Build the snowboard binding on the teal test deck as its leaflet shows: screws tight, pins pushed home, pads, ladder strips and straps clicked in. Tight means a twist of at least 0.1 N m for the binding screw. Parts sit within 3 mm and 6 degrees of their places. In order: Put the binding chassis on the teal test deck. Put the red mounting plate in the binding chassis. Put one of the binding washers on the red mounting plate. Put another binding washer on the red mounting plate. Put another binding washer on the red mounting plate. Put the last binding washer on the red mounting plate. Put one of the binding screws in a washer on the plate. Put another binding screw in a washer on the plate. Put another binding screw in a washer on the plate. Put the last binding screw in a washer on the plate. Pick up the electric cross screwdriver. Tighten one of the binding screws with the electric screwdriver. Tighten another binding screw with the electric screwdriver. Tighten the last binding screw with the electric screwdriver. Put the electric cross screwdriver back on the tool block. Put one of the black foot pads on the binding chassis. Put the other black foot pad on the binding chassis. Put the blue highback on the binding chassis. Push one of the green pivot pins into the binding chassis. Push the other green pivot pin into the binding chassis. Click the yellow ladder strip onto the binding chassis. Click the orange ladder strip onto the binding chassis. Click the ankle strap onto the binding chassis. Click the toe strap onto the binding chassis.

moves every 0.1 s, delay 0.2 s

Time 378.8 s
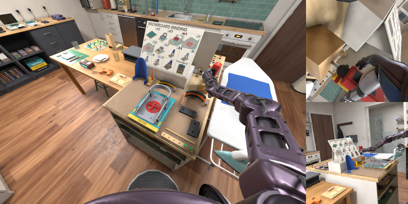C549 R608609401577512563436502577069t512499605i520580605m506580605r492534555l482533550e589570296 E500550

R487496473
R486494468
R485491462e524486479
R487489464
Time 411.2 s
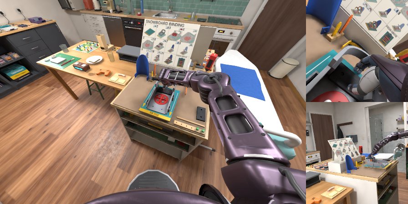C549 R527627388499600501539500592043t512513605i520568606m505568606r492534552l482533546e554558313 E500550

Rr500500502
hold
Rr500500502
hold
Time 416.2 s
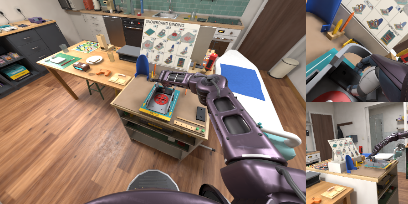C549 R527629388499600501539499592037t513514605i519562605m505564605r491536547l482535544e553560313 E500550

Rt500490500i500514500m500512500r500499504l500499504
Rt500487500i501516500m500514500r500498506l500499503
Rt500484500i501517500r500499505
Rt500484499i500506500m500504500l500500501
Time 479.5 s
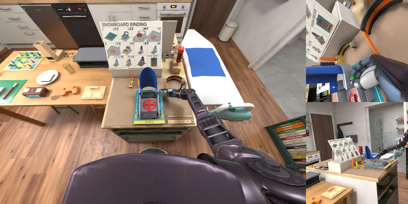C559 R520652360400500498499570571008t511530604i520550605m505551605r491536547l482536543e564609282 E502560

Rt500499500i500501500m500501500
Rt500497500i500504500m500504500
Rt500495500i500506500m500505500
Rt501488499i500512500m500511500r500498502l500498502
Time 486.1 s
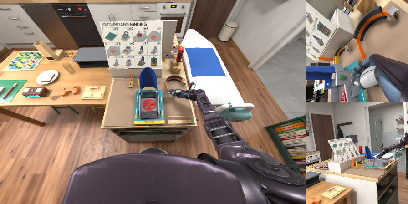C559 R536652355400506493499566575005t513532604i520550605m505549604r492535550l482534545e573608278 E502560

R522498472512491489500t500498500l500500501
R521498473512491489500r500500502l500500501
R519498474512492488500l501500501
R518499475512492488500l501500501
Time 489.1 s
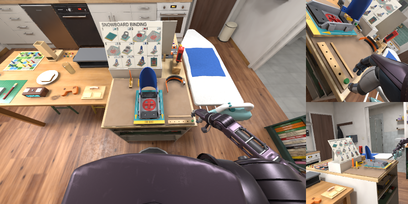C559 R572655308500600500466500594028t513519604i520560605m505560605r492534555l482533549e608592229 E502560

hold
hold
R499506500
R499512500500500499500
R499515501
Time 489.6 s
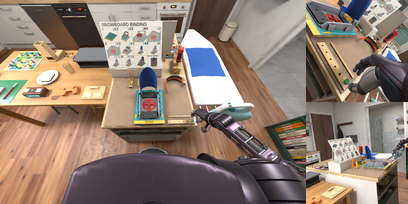C559 R572655309500600500466500594028t513519604i520560605m505560605r492534555l482533549e607592229 E502560

R500515501
R499512500
R499510500
R499509500
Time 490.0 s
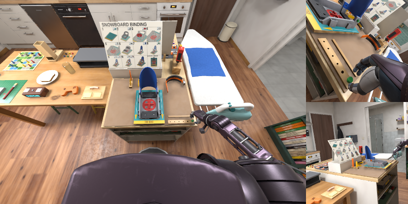C559 R572661309500600500466500594028t513519604i520560605m505560605r492534555l482533549e605595230 E502560

R499507500
R499504500
hold
hold
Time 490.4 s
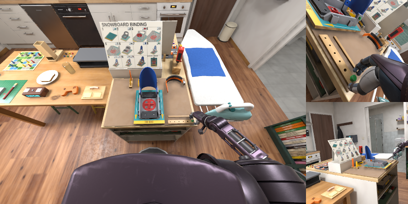C559 R572665309500600500466500594028t513519604i520560605m505560605r492534555l482533549e604597230 E502560

Rt500505500i500496500m500495500
hold
Ri500496500m500495500
Rt500504500i500496500m500494500
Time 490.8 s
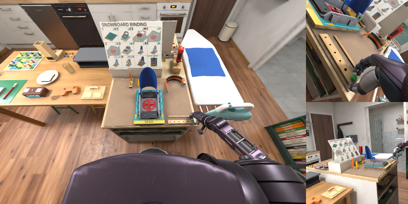C559 R572665309500600500466500594024t513521604i520558605m505557606r492534555l482533549e604598230 E502560

Rt500504500i500496500m500495500
Ri500496500m500494500
Rt500504500i500495500m500494500
Rt500499500i500495500m500499499
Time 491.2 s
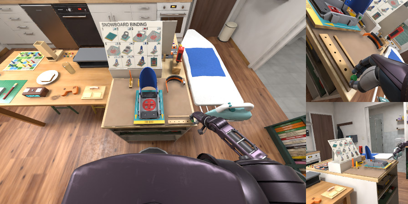C559 R572665309500600500466500594013t513526604i520553605m505551606r492534555l482533549e604598230 E502560

Ri500495500
Rt500503500i500499500m500497499
Rt500509498i499499499m500495499
Rt501513496i499498498m500493498r500500497l500500498
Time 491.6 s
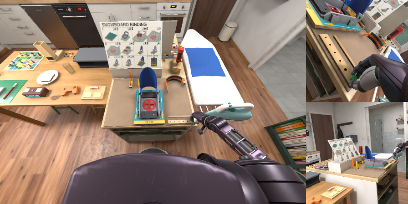C559 R572665309500600500466500594012t513525605i520549606m505550605r492534555l482533549e604598230 E502560

Ri499496498l501500498
Rt500511497i499495499m500493497
Ri499494499r500500498l501500498
Rr500500498
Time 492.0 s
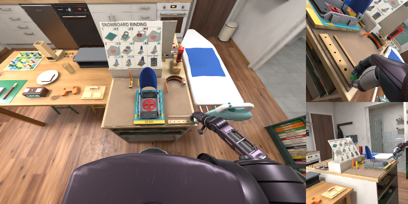C559 R572665309500600500466500594009t513528604i520550605m505549606r492534553l482533548e604598230 E502560

hold
R499499500m499492497r500500498l500500498
R499495500t500512496r500500498
R499489500r500500498l500500498
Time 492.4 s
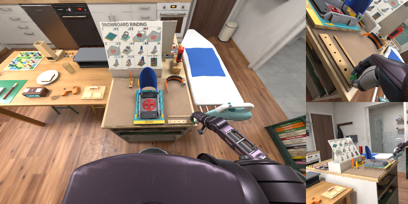C559 R572665309500600500466500594009t513528605i520549606m505549606r492534551l483533546e604598230 E502560

R499482500i499494498m500492496r500501498
R501477499l500501499
R509477494498497497500t500512496
R519477488496494494500t500513496r499501499l500501499
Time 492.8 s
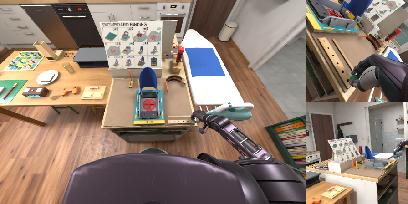C559 R572659308500600500466500594008t513528605i520549606m505548606r492534548l482533544e605595229 E502560

R529477483495493491500t500514495i498494497m500492496l500501499
R534479480495492489500
R531481482497492489500r500501499e519443506
R525483486498493490500e510461497
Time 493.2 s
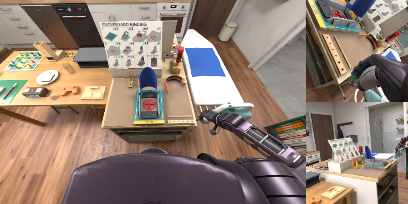C559 R582650302511599495458509591008t513528605i520549605m505548606r491535547l482535543e614580230 E502560

R523483488500494491500e501485480
R528480486503495488500e492506459
R534477485505495485500e484520447
R535476486508497483500e477527448
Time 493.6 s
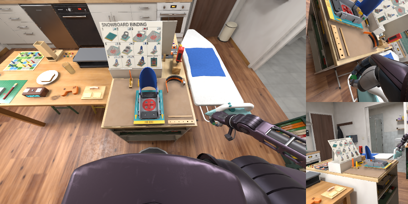C559 R594642296525597496451516586008t513528604i520549605m505548606r492536547l482535543e619564226 E502560

R530478490510499484500e475527456
R526480494512501484500e472529463
R522482497513502485500e469532470
R518483500513503486500e469533478
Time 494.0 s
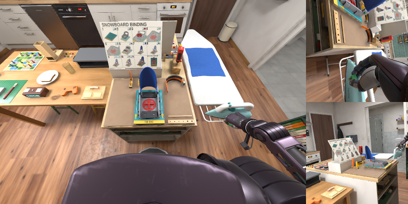C559 R609631292547588509452517586008t513528604i520549605m505548606r492536547l482535543e610573207 E502560

R515485502513505486500
R513487503514506487500
R511488505514506487500
R510488506514507487500
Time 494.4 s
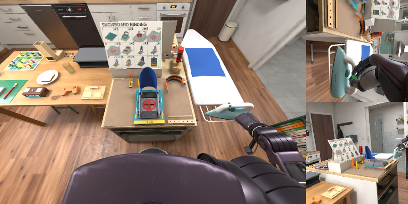C559 R618624291565573522460509591008t513528604i520549605m505548606r492536547l482535543e598586197 E502560

R509489507514507488500i499494498m499491495
R507490508514508489500
R506491508513508489500
R505491508512508489500
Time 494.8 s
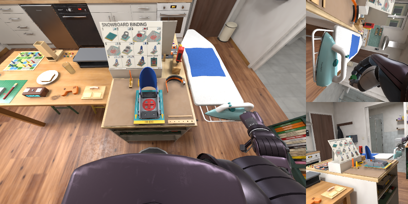C559 R623619294579555527470496595008t513528604i520549605m505547605r492536547l482535543e586598195 E502560

R504493507510507491500
R502496505506504495500
R500499502
hold
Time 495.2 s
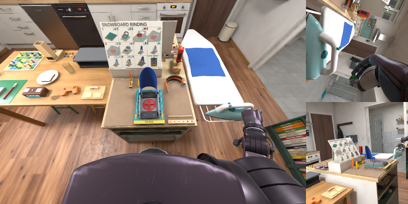C559 R626615296588539526479484596007t513528604i520549605m504547605r492536547l482535543e573611200 E502560

hold
hold
B501505505
B502514514
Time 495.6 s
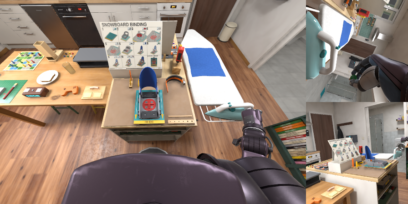C559 R626615296589538526479484596007t513528604i520549605m504547605r492536547l482535543e571612201 E502560

B503524524
B504532534
Rt499513496 B505541543
B506549551
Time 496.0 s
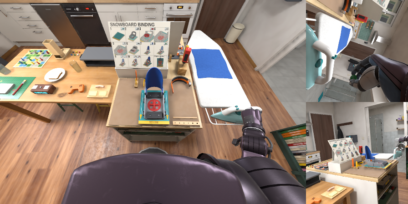C559 R625615296589539526479484596007t513528604i520549605m504547605r492536547l482535543e571612200 E502560

B507555557
B507561563
B506565567
B506566568
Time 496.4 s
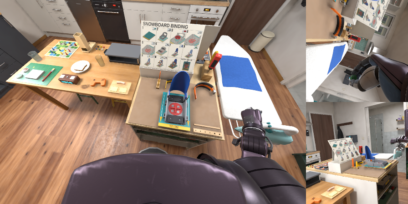C559 R625615296589539526479484596008t513528605i520549605m504547605r492536547l482535543e573612199 E502560

B507566569
B507566569
B506565568
B506561563
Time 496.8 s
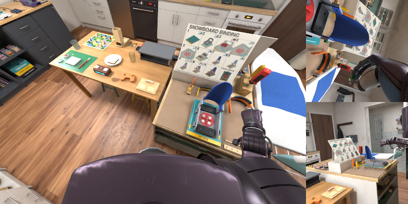C559 R626615296589538526479484596008t513528605i520549605m504547605r492536547l482535543e574612198 E502560

B506556558
B506550552
B505544545
B504535536
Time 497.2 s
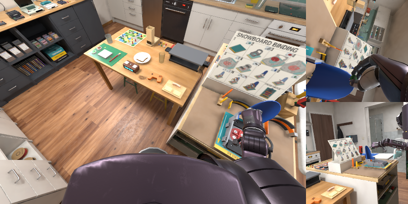C559 R626615296589538526479484596008t513528605i520549605m504547605r492536547l482535543e575612199 E502560

B504526528
B503516517
B501507507
hold
